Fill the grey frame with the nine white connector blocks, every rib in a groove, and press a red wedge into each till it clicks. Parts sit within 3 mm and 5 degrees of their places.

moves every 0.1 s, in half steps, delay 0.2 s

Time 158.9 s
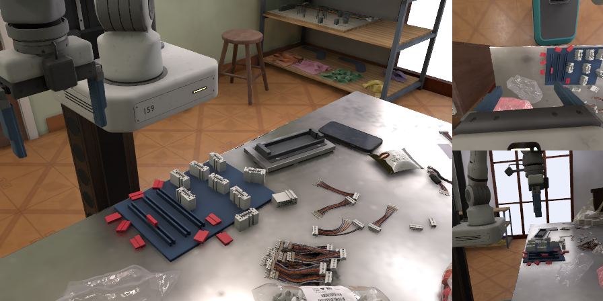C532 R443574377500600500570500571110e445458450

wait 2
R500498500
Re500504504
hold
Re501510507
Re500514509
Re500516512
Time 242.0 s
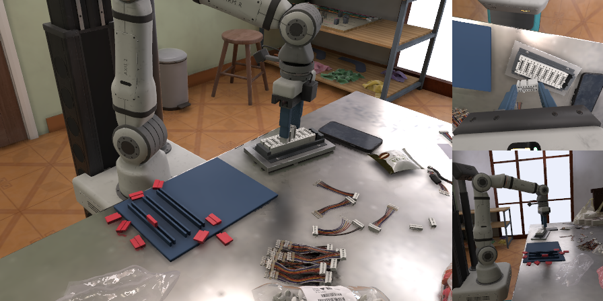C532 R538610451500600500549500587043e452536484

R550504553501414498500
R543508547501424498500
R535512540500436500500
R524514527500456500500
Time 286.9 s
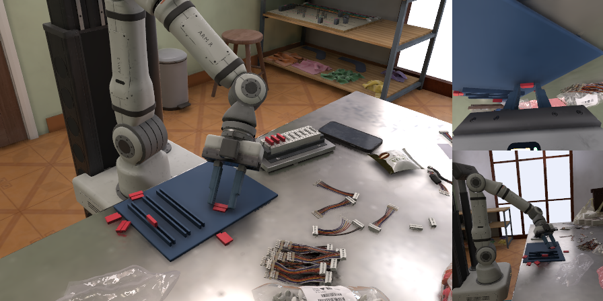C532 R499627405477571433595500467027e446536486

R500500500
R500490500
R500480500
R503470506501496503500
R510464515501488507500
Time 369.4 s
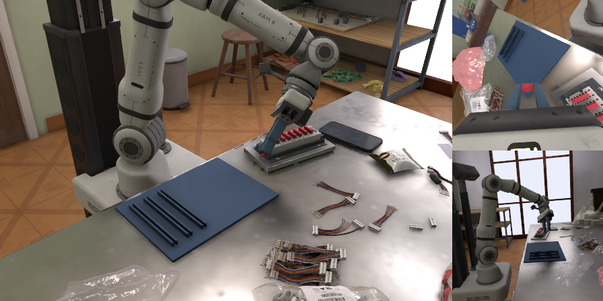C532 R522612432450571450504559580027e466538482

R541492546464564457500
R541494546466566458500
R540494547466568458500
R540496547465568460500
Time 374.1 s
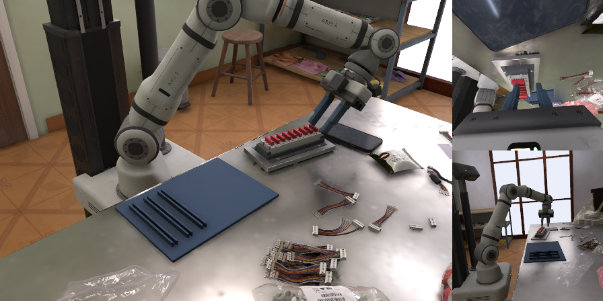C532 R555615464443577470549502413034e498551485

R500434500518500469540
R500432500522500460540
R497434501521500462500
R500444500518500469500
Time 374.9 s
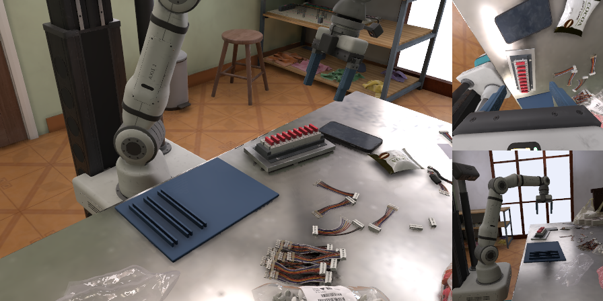C532 R555592464476596486549500413091e478541483

hold
R500500500
hold
hold
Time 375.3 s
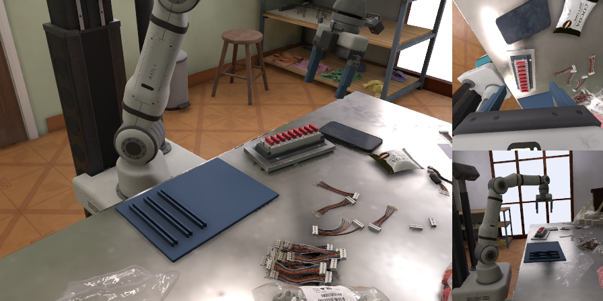C532 R555591464476596487549500413091e477541483

hold
hold
hold
hold
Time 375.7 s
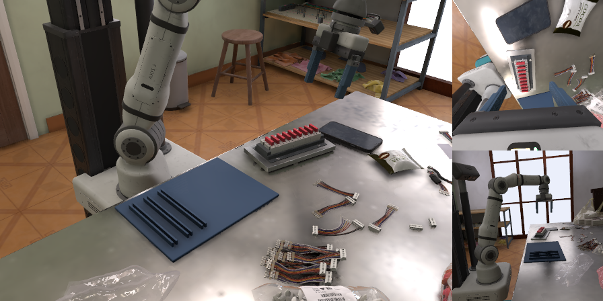C532 R555591464476596487549500413091e477541483

done
